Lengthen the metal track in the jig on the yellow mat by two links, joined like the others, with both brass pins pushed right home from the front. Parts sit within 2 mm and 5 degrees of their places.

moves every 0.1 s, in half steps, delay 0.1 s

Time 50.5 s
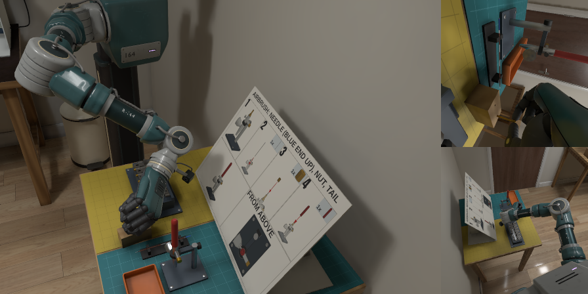C538 R457662375421550465540500409000t517535606i519554608m507543574r490540566l479539559e415593425

Rr500501498l500500498
Rr500500498
hold
Rm500500499l500500499
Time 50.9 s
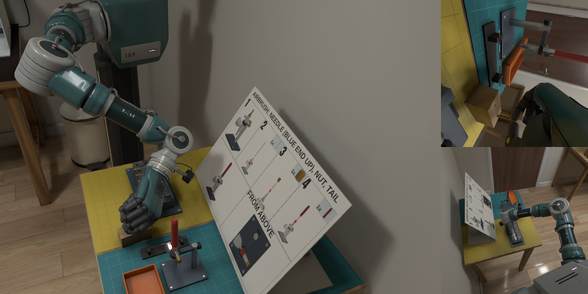C538 R457662375421550465540500408000t517536606i519554608m507543571r490541563l479539557e415593425

hold
R500496503
R500490503
R500478503
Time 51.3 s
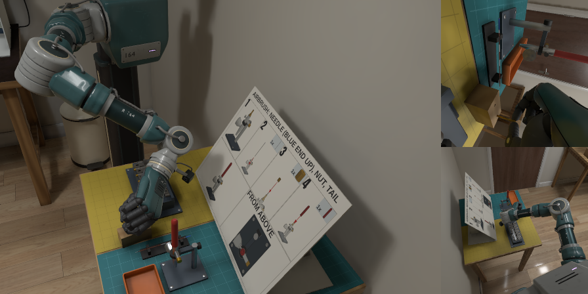C538 R457661375421550465540500409000t517536606i519554608m507543570r490541563l479540556e415593424

R499468504500500497500
R498462509504498490500
R496460513509498481500
R493468520515498465500
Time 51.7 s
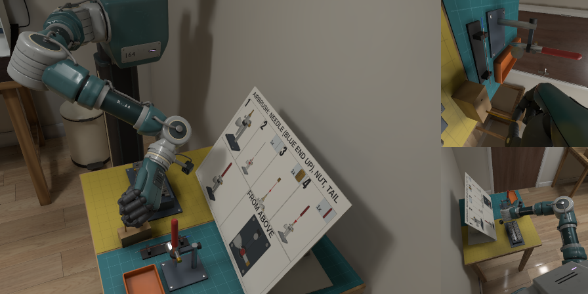C538 R457655376423554465541500409000t517536606i519554608m507543570r490541563l479540556e411590424

R487480526523498451500e405484501
R482494532526498440500e386498505
R482504535529498435500e377516511
R482512535530500433500e372528520
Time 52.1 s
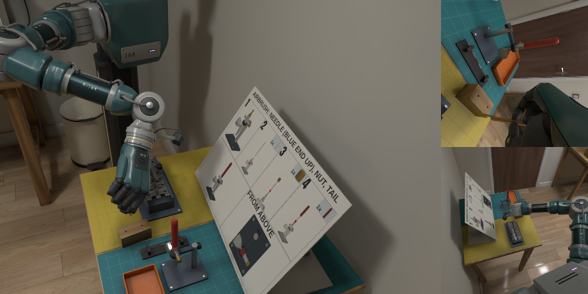C538 R455654382449582475543500410000t517536606i519554608m507543570r490541563l479540556e393587425

R481516534530500433500e374534530
R481518534529502432500e380540538
R481520534529504432500e386538546
R481524534529508432500
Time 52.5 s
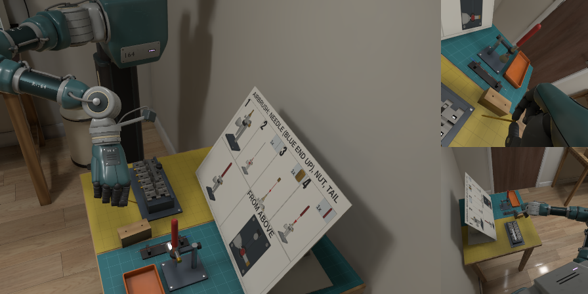C538 R453658389493600495542498409000t517536606i519554608m507543570r490541563l479540556e368593430

R481530534527508433500
R482538529526508438500
R483544528524508443500
R487542521519508458500
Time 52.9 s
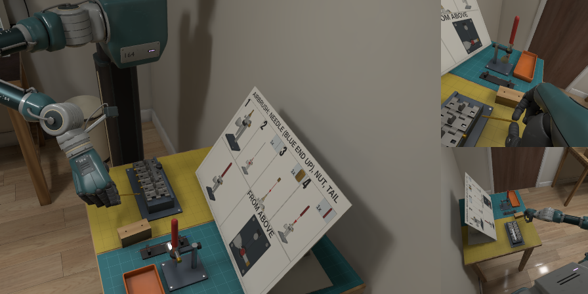C538 R451664396538592513536498407000t517536606i519554608m507543570r490541563l479540556e349601441

R491534516513506471500
R498518509
hold
R502500504500500500500
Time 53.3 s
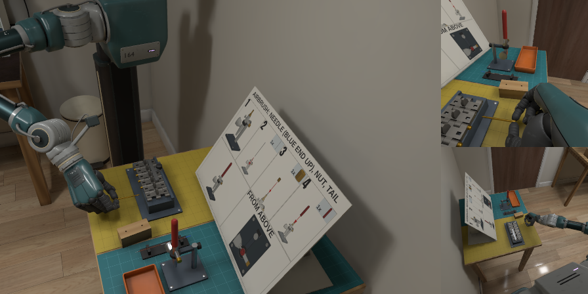C538 R450670399554582518533499406000t517536606i519554608m507543570r490541563l479540556e344605446

hold
R502500504501500499500
R504502504501500496500
R507504504503502494500
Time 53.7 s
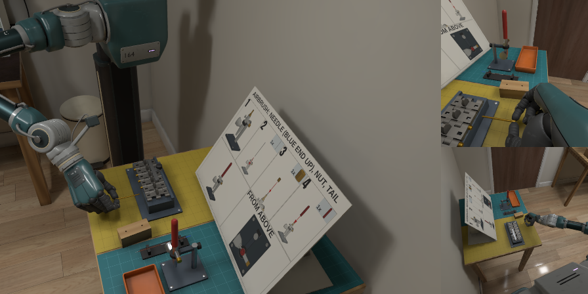C538 R450670399554582518533499406000t517536606i519554608m507543570r490541563l479540556e344605446

R509504505504502493500
R509504505502502491500
R506502505
hold
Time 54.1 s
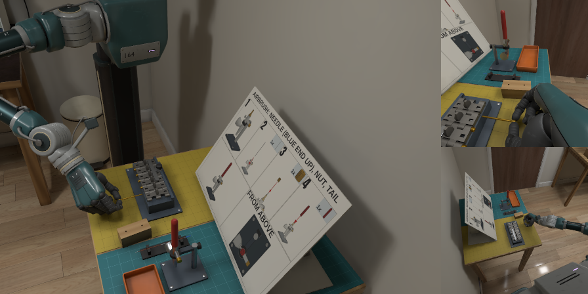C538 R452671399559578519532499405000t517536606i519554608m507543570r490541563l479540556e344606445

hold
hold
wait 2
R504500504
R506500505
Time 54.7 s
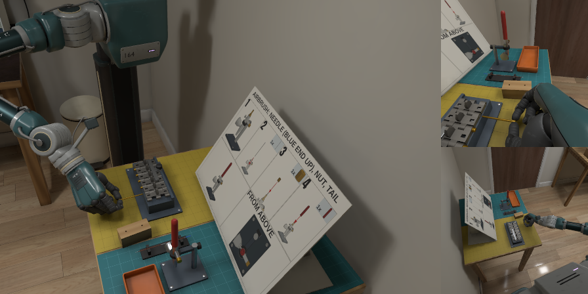C538 R452671400559578519532499405000t517536606i519554608m507543570r490541563l479540556e344606445

R506498505
R506498505
hold
R504500504
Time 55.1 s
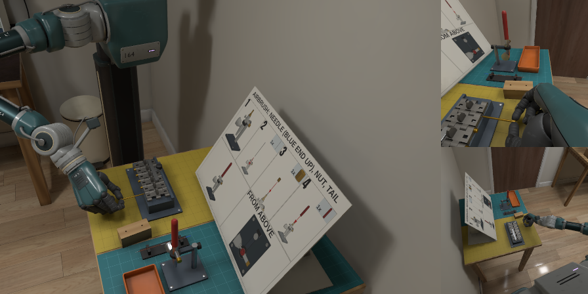C538 R453671400559578519532499405000t517536606i519554608m507543570r490541563l479540556e345606445

hold
R502498504
hold
hold
R504500504500500503500
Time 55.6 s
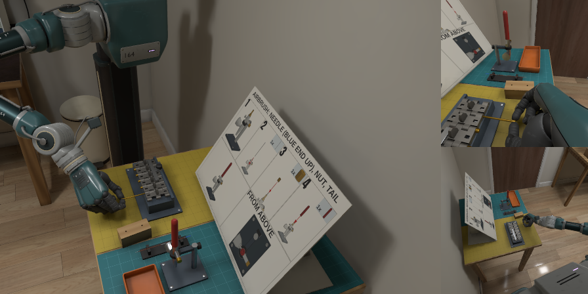C538 R453671400559578519532499405000t517536606i519554608m507543570r490541563l479540556e345606445

R509500505499500504500
R518500510497500506500
R522500514498500509500
R528500517
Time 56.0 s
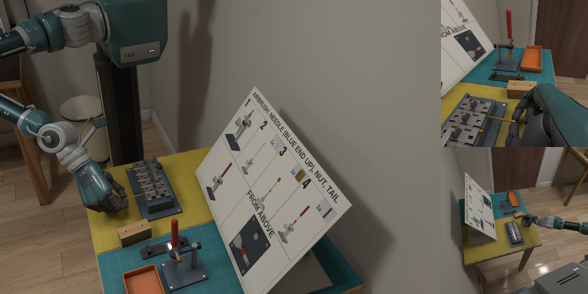C538 R456671401557580519532500405000t517536606i519554608m507543570r490541563l479540556e346606443

R531500514499500504500
R526502513
R519502512
R510500509
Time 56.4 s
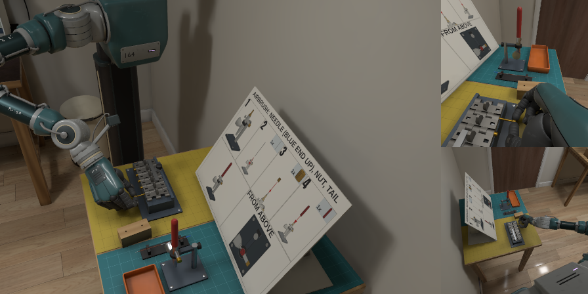C538 R461671403554582518532500405000t517536606i519554608m507543570r490541563l479540556e350607440

hold
hold
hold
Rt501500500i500499500
Rt500500501i500499500
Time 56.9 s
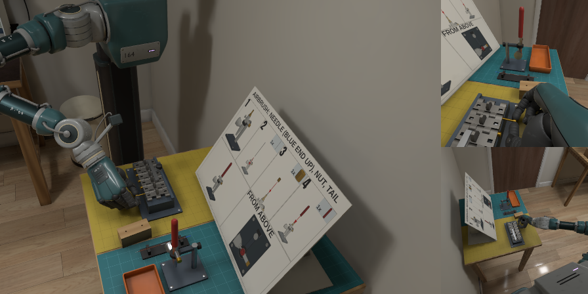C538 R462671404554582518532500405000t517536606i519554608m507543570r490541563l479540556e351607440

Rt500499500i500501500
Rt500498500i500502500
Rt500497500i500503500
Rt500497500i500503500
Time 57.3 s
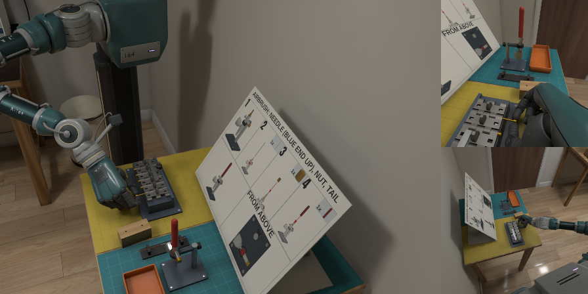C538 R462671404554582518532500405000t517535606i519555608m507543570r490541563l479540556e351608440

Rt500497500i499506500m500500501r500500501l500500501
Rt500499500m500500502r500500502l500500502
Rm500500503
Rr500500502
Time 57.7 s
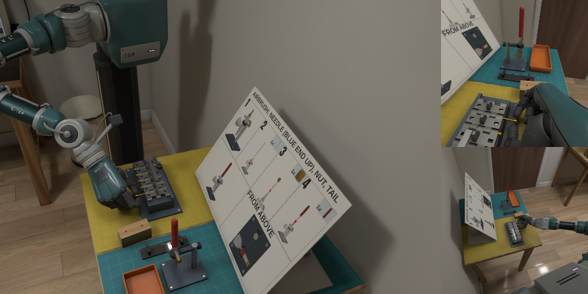C538 R462672404554582518532500405005t517532606i518561608m507543571r490540563l478539557e351608440

R497500500500496500500m499500502l500500501
R492500500500486500500r500500501e496484502
R483500504500476500500
R476498506500470500500
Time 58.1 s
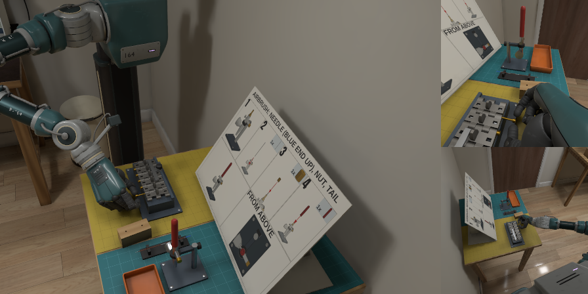C538 R461672404553582521536500407005t517532606i518562608m506543574r490540565l478539559e351606440

R478498507500472500500
R488496511499480499500
R499498516499488499500
R511498518
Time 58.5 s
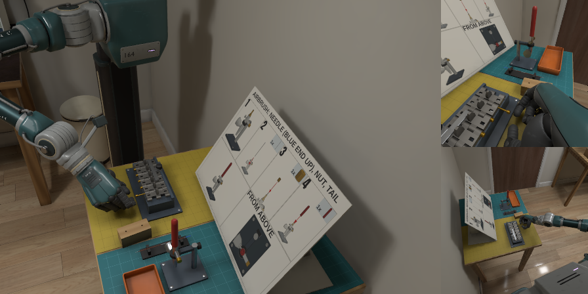C538 R457671405549582530552500415005t517532606i518562608m506543574r490540565l478539559e349603441

R521498516
R525500514
R523500513
R518500513
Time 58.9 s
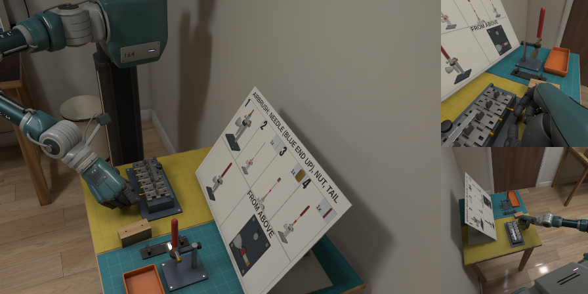C538 R460671407549582531554500416005t517532606i518562608m506543574r490540565l478539559e350603440

R512500511
R507500507
hold
hold
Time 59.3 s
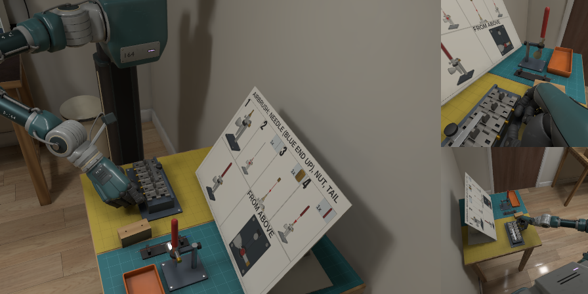C538 R462672408549582531553500415005t517532606i518562608m506543574r490540565l478539559e351603439

R502496504t500495500i499505500
R497492503t499490500i498512500
R492480500t499489501i498516499r500500501
R484468497t499491502i498515499
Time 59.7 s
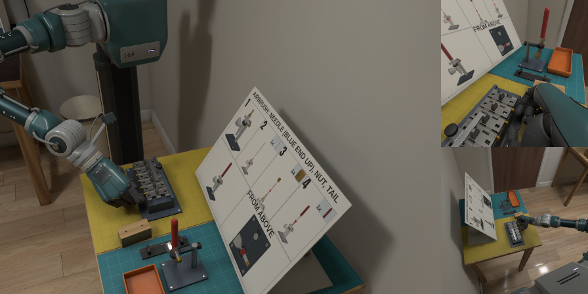C538 R461671408549582531554500416012t517528606i517566608m506543574r490540565l478539559e351603439

R480448495t500496500i500504500
R484432497500498500500i500498500
R487424499e481480518
R490428499
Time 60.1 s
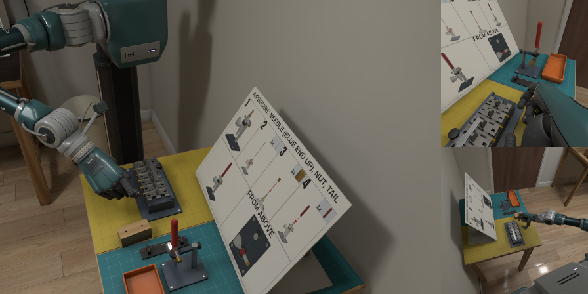C538 R458661407549582531554500416025t517520607i516577607m506543574r490540566l478539559e347601443

R492444500i500499500
R496464502
R499482501
hold
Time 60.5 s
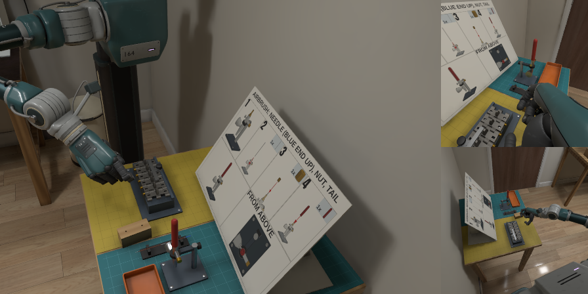C538 R456650406548582531554500416024t517519606i516575607m506543574r490540566l478539559e344599445

R500498503
hold
hold
hold
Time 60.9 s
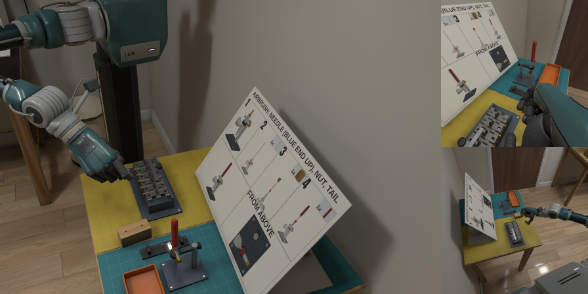C538 R456649406548582531554500416024t517519606i516575607m506543574r490540566l478539559e344598445

hold
hold
hold
hold
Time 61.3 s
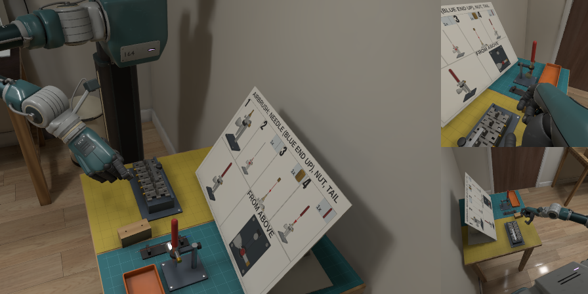C538 R456649406548582531554500416024t517519606i516575607m506543574r490540566l478539559e344598445

done
